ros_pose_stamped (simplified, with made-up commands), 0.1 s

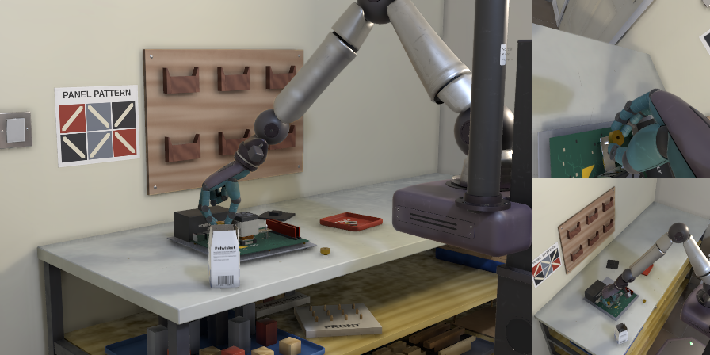R 522 310 81, 6 -4 -100, 62 78 0, 15, tips 16 31 124, 24 61 125, 6 62 125, -10 42 56, -22 42 51. Base. Camera -819 1132 445, 81 -57 -17, -58 -82 0
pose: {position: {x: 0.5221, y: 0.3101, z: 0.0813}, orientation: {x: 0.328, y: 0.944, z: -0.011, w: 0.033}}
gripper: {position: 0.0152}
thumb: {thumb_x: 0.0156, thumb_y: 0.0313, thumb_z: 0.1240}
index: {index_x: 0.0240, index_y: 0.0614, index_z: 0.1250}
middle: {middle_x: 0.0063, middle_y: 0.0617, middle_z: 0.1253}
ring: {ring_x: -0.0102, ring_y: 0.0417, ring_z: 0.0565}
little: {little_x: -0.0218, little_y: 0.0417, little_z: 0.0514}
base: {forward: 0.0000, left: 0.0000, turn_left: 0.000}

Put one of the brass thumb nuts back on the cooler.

pose: {position: {x: 0.5228, y: 0.3072, z: 0.0744}, orientation: {x: 0.328, y: 0.944, z: -0.012, w: 0.033}}
gripper: {position: 0.0004}
thumb: {thumb_x: 0.0166, thumb_y: 0.0423, thumb_z: 0.1210}
index: {index_x: 0.0229, index_y: 0.0575, index_z: 0.1243}
middle: {middle_x: 0.0059, middle_y: 0.0569, middle_z: 0.1235}
ring: {ring_x: -0.0105, ring_y: 0.0425, ring_z: 0.0556}
little: {little_x: -0.0214, little_y: 0.0413, little_z: 0.0514}
base: {forward: -0.0001, left: 0.0001, turn_left: 0.001}
